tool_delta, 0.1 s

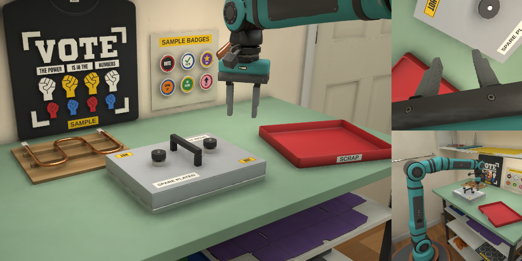R 114 296 962, 1 100 0, -97 1 25, 46. Camera 432, 1 34 94, 100 -2 0

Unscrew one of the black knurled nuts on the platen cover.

R539547512499501526500
